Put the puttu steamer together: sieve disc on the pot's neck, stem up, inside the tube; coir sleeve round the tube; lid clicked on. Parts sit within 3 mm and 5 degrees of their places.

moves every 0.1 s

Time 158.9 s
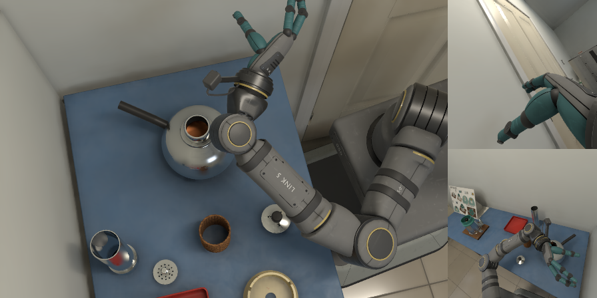C572 R515717387481501598591462518080t513490603i518589604m503590605e559765299

R500500501
B501505500
B502518500
B504534500
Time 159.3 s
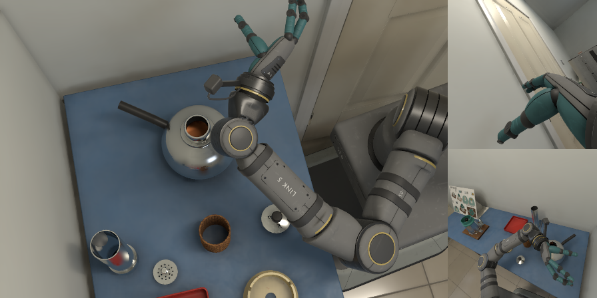C572 R516717383481502598591462518080t513490603i518589604m503590605e560765296

B506545500
R500499497 B507548500
B506542500
B504529500
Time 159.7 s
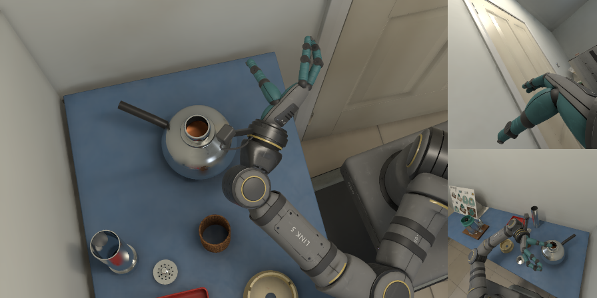C572 R521717363481501598591462518080t513490603i518589604m503590605e564765277

B501513500
hold
hold
hold
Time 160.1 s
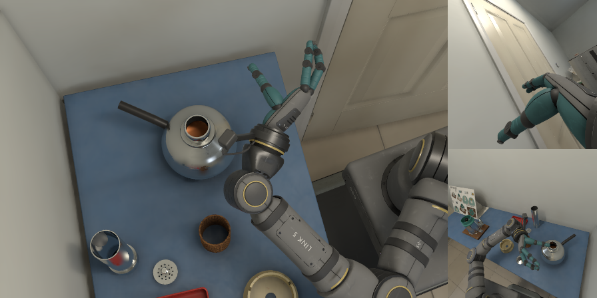C572 R521717363481501598591462518080t513490603i518589604m503590605e565765274

hold
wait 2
Rm500499500
Ri498500500m500484499
Ri496500500m500463488
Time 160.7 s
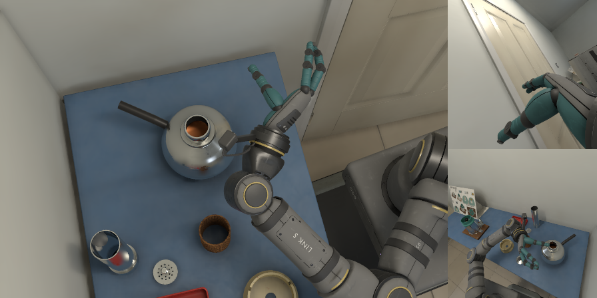C572 R521717362481501598591462518080t513490603i517589604m503586605e565765274

Ri496500500m501452468
Ri497500500m502463463
Rm502483472
hold
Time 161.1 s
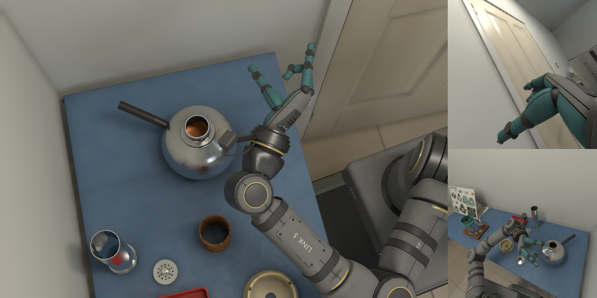C572 R521717362481501598591462518061t513490603i513589604m505537570e565765274

Rm500498494
Rm500500496
R496499507499498498500t500506501i500495501
R491499518496495496500t500511501i500489501
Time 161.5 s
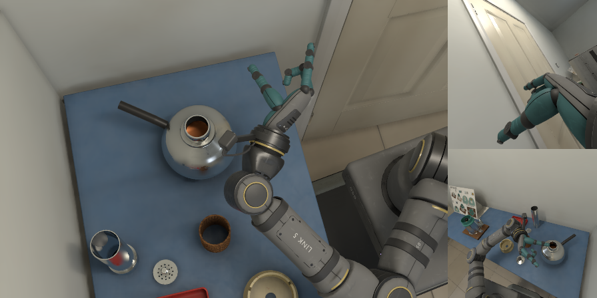C572 R521717363480501598591462519059t513490604i513588604m505537563e565765274

R483502525493492493500t500512501i500488501m500500499
R474507527490488489500t500513500i500487500
R467513517489485487500t500512500i500487500
R465519504489483486500t500512500i500487500
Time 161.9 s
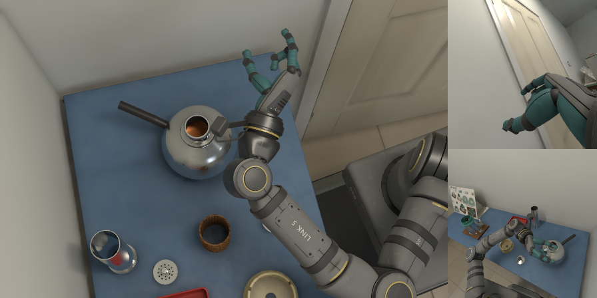C572 R514719370471512595584456531035t513506605i513571605m505537562e564760275

R467521492489482486500t500513500i500488500
R473521485489481487500t500511500i500493500
R477520481489480487500t500508500i500495500
R479519479489479487500t500502500i500497500
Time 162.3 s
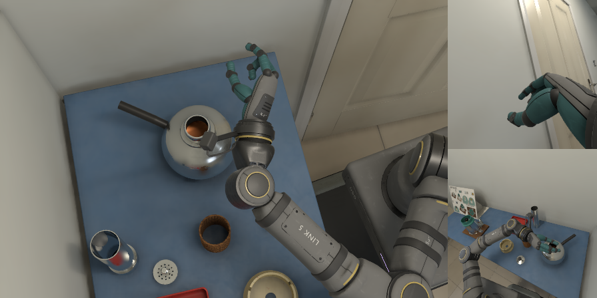C572 R504726366456528585569450552017t513519605i513560605m505537562e570754272

R479520475489479487500t500499500i500499500
R478522472489480488500t501510497i501488497m500500499
R477523469489480488500t500502500i499499500m500499500
R477525466489480488500t501510498i501491498m500500499
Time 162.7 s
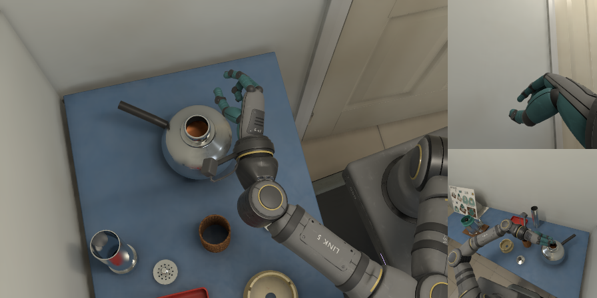C572 R497733358444544570548449571008t513524603i514553604m505537562e579748270

R476527462489480487500t499497501i499505501m500500501
R475528459489480487500
R475529457490480487500
R475530456490480488500
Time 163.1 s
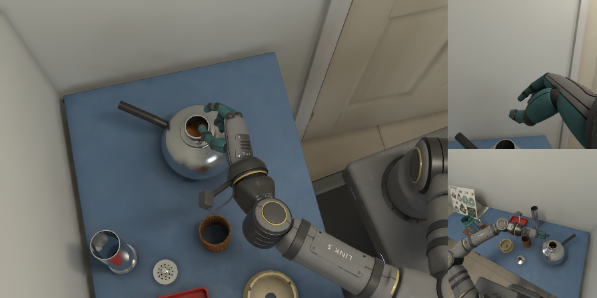C572 R490742345438559551525453585012t513522604i513557605m505537563e586740271

R475530455489479488500
R476529456489479487500
R478529458489480487500
R480528460489480487500
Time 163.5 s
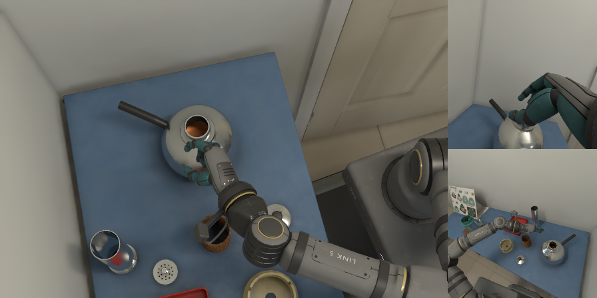C572 R482752330438572530499461592013t513521604i513558605m505537563e589733274

R482527462489480488500
R484526465489479488500
R485524467489479488500
R487524470489480487500
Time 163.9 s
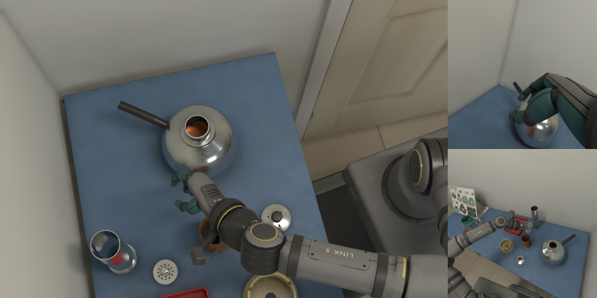C572 R477761318444583509475473593013t513521604i513558605m505537563e589724279

R488526467490481488500
R489531462490482489500
R494538458491483490500
R501543457491484490500
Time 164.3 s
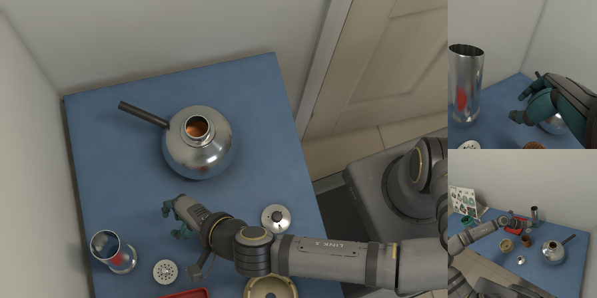C572 R474770306455589490454487588013t513521604i513558605m505537563e586718285

R508541463492485491500
R513533474493488492500
R512521485495491494500
R508511493
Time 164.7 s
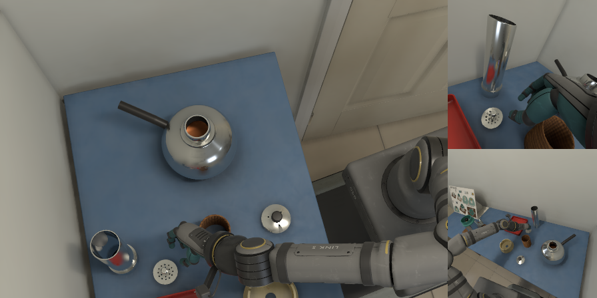C572 R477782296465591477442498581013t513521604i513558605m505537563e585715288

hold
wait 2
R500500501
hold
R498502501
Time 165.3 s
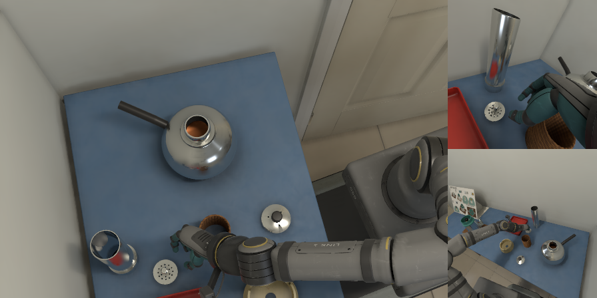C572 R478783295468591476440500580013t513521604i513558605m505537563e585714289

R493512499
R487524496
R481535493
R479539492t500502500i500498500
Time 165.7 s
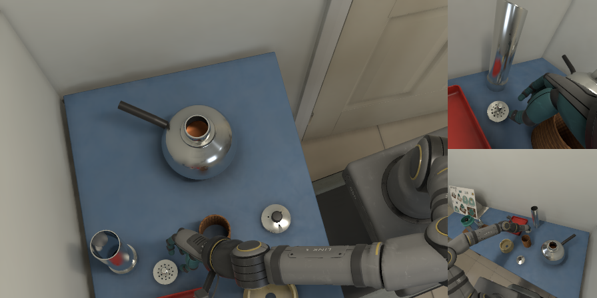C572 R475789294468591476440500580013t513521604i513558605m505537563e581718287

R479534491t500504500m500500499
R482525492t501507499i501495499m500500497
R488514494t500501500i500499500m500500499
Rt500498500m500500501
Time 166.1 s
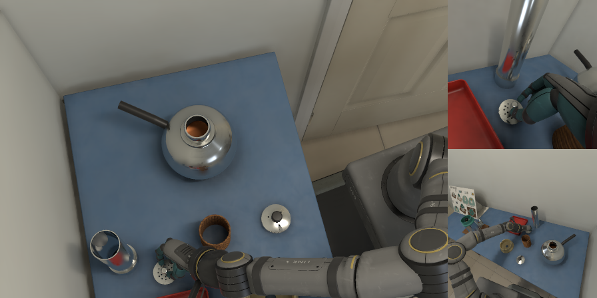C572 R469798291468592476440500580007t513526604i513554605m505537561e574724284

hold
Rt500502500i500499500
Rt500504500i500497500
hold
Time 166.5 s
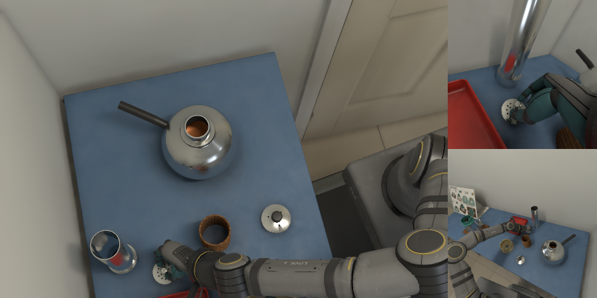C572 R469798290468591476440500580007t513525604i513554605m505536562e573725283

Rt500504500i500497500
Rt500504500i500496500
Rt500504500
Rt499500500i499500500
Rt500504499i500497499m500500499
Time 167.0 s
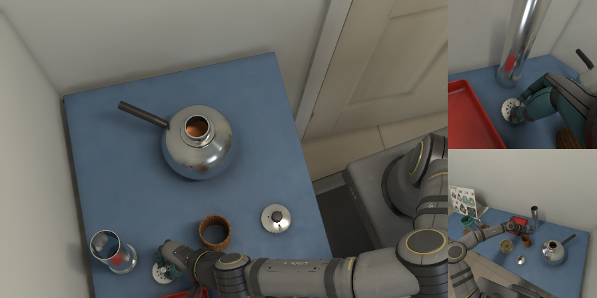C572 R469798290467591476440500580003t513528605i513552605m505537563e573725283

Rt501506498i501494498m500500497
hold
Rt501507498i501493498m500500497
Rm500500497
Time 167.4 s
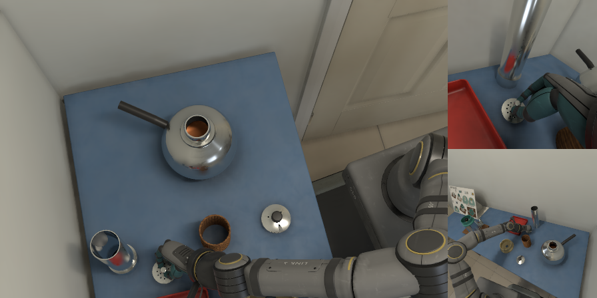C572 R469798291468591476440500580002t513529604i513551605m505537559e573725283

hold
Rm500500497
hold
R500497501
R500486503m500500498
R502473508500501500500
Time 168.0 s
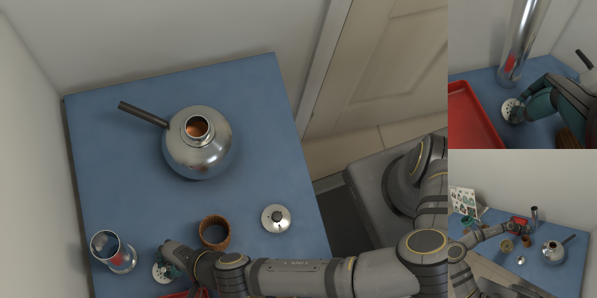C572 R469797291467591476440500580002t513529604i513551605m506537556e574724284

R506459518
R510451530500502500500
R513450542
R515452549500503500500
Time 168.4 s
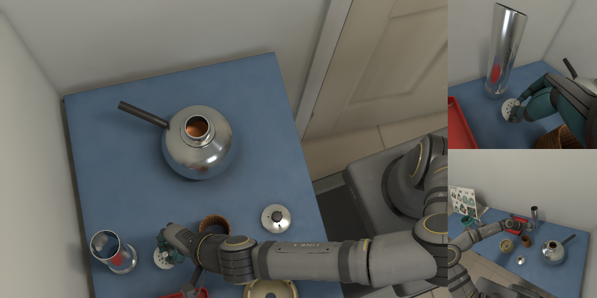C572 R471784298467591476441500581002t513529604i513551605m506537555e578716289

R517455554
R518458557500503500500
R519461559
R520464560500503499500
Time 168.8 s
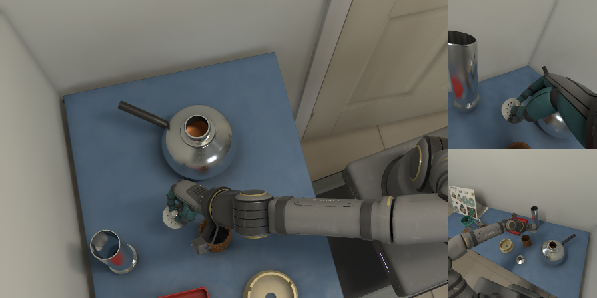C572 R477770315466591477443500582002t513529604i513551605m506537555e585706300

R521466561
R522468561500503499500
R523471562
R525475562500502499500
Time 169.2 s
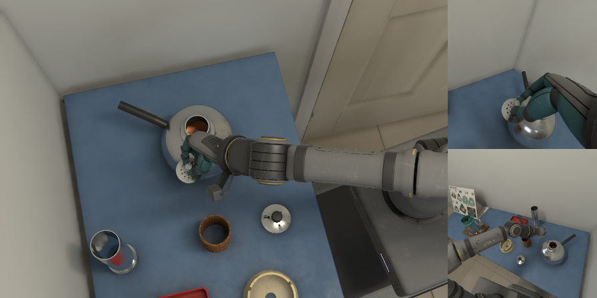C572 R484759334466591478445500584002t513529604i513551605m506537555e592701311

R527484562500502500500
R527493560500502500500
R520500552500502500500
R512503541
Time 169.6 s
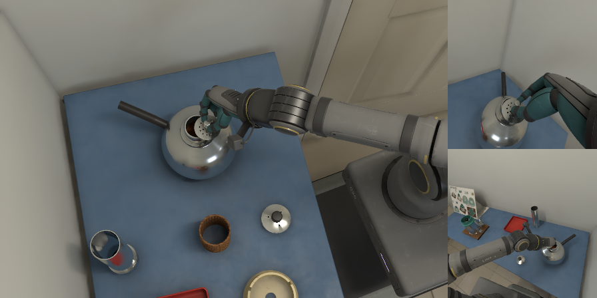C572 R492755352465591478447500585002t513529604i513551605m506537555e596699315

R505503526
hold
hold
hold
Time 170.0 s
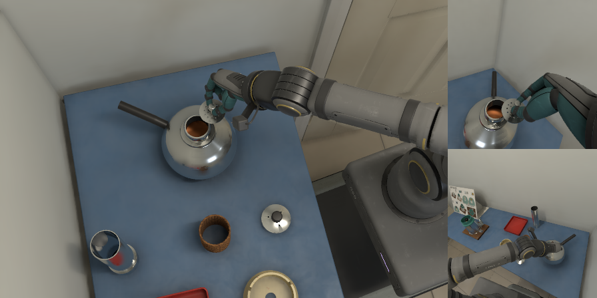C572 R493756359465591478447500585002t513529604i513551605m506537555e596698318

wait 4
R499500500
hold
hold
R491502495
R483504490
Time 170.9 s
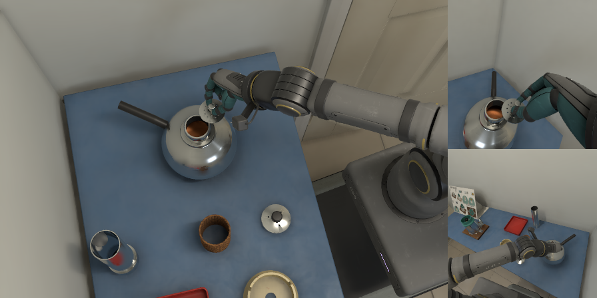C572 R493756359465591478447500585002t513529604i513551605m506537555e596698318

R479506488
R480508488
R486510491500500501500
R490510493
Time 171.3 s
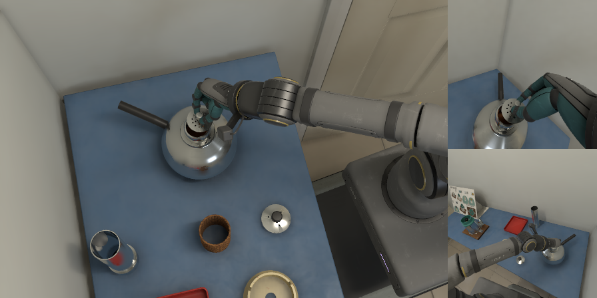C572 R487759355465591478448500585002t513529604i513551605m506537555e591698321

R494511496
R497511498
R499511500
R499510500
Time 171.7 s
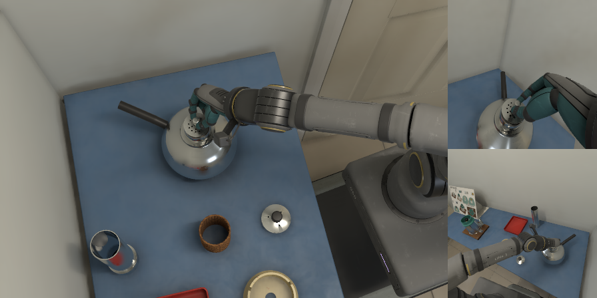C572 R486762354464591478448500585002t513529604i513551605m506537555e590698322

Rt499507498
hold
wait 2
Rt500506498i501494498m500501499
Rt500502500i500500501m500499503
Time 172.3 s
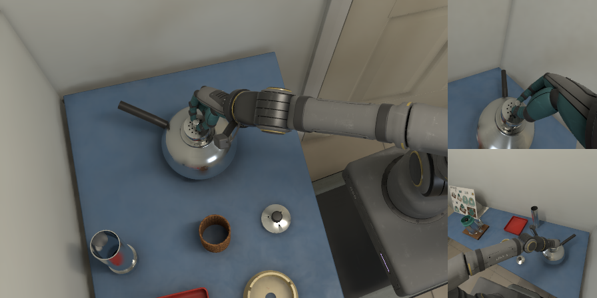C572 R486764354464591478447500585002t512529604i513551605m506537554e590698322

Rt500489502i500512502m499499517
Rt499472502i502527502m498515541
Rt500466500i504534499m497543547
Rt501472497m498552533
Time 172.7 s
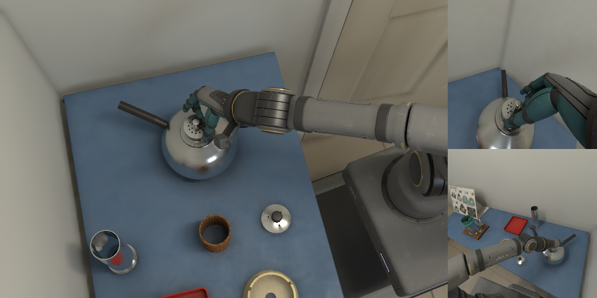C572 R486764354464591478447500585054t512503606i515580607m503559601e590698322

Rt501482496i503514496m500540512
hold
Rm501508500
Rm500504500
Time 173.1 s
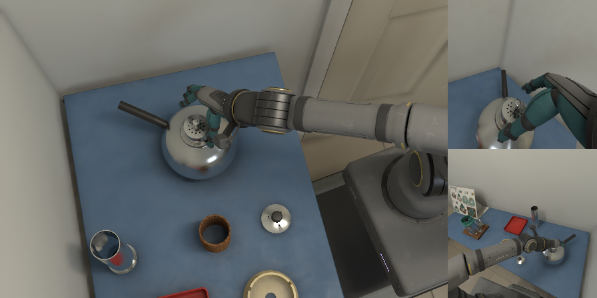C572 R486764354464591478447500585080t513490603i517586605m504588606e590698322

hold
R501497501t500509501i501498500m500496499
R507488504499500501500t500510502i501493500m500490500
R512477500498500502500t500509501i500493500m500489500
R515467484497500504500t500504501i500502499m500500501
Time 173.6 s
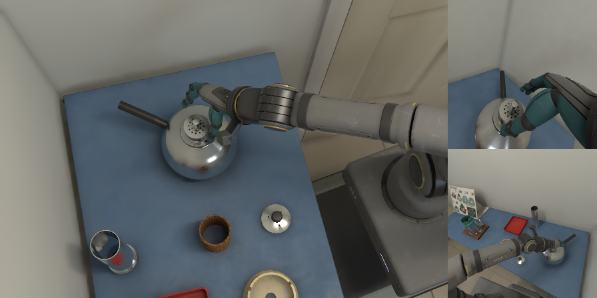C572 R487761355464591478448500585069t513498605i518578606m504581605e592698320

R514461465496501506500t500501500i500505499m500499500
R511460449495503508500i500501500
R508463441495504509500t500504500i500496500m500497499
R504466437494505509500t500507501i500494501m500497500
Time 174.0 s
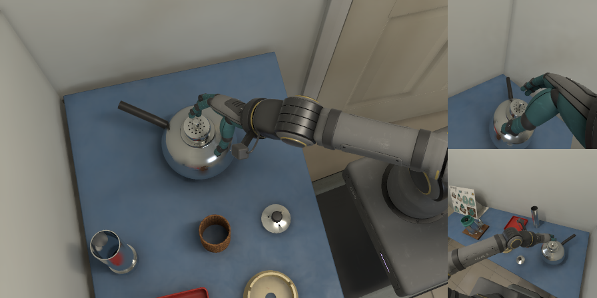C572 R491749342456586475450500586068t513500605i518580606m504580605e601701308

R499470435494505509500t500499500i500501500m500499500e520518466
R490476435494506510500t500499500i500502500e509517470
R479483437494504510500t500502500i500499500m500499500
R466494443494500509500t500506500i500496500m500498500
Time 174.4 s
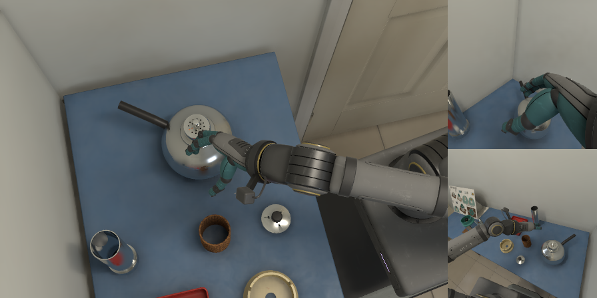C572 R489740322446580473455500589065t513502605i518580606m504579605e605707298

R454503450495494508500
R444512461496489507500t500497499i500501499m500499500
R439518470496486506500i500501499
R437521479496485505500
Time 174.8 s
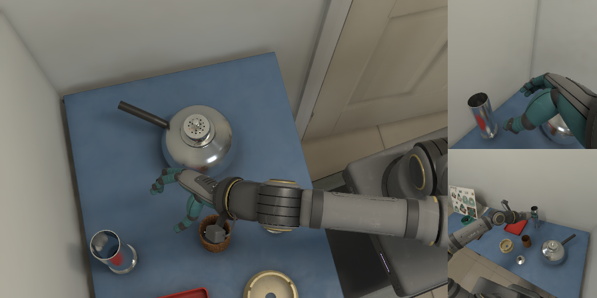C572 R473743307443574465448500585061t513504605i518578605m504577605e593707297

R441521485496487505500
R452517491497490504500t500499500
R466512495498493504500
R481506499
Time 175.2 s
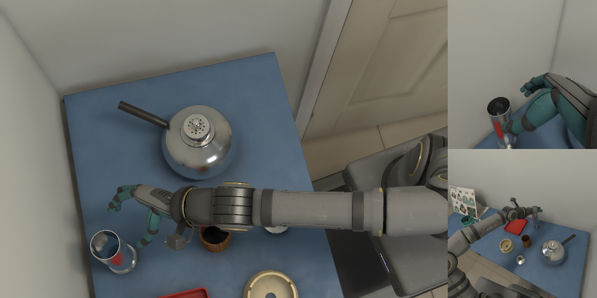C572 R457749302445571456438501579063t513501604i518578605m504577605e578707301

hold
hold
R498500501
hold
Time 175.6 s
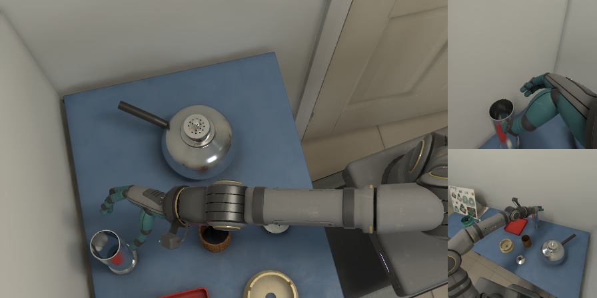C572 R455749302445570455437500578064t513501604i518578605m504577605e577708302

R499500501
R499503500
R496511497
R491522493500499499500
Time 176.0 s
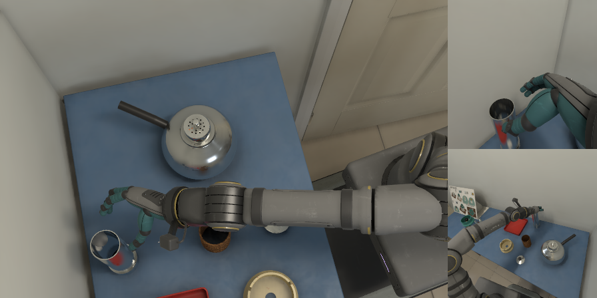C572 R454751302444570455437500578064t513501604i518578605m504577605e576708302

R487533490
R485539488t500502500i500498500
R487536489t500507501i500495501m500498500
R490531491t500502500i500498500
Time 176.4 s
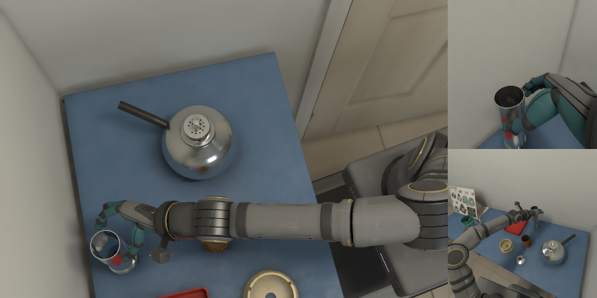C572 R450762298446571455436500577059t513504605i518575606m504577605e571712299

R492525494
R494520496
Ri500501500
hold
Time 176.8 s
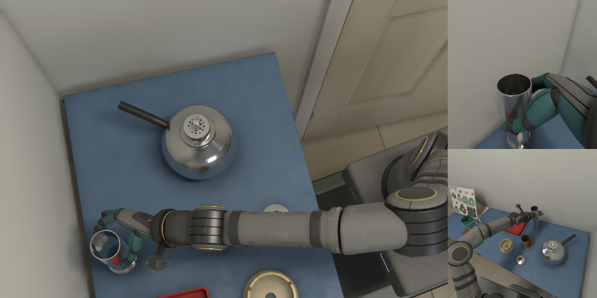C572 R448768297446570455436500577059t513503604i518575605m504576605e567715297

R499502500
Rt500505500i500495500m500496500
Rt500506500m500495500
Ri500495500m500495500
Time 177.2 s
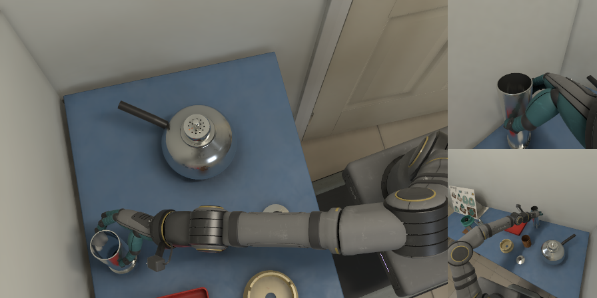C572 R448769297445570455436500577052t513507604i518571605m504572605e567715297

Rt500505500i500495500m500495500
Rt500499500i500495500m500495500
Ri500498500m500495500
Rt500504500m500500499
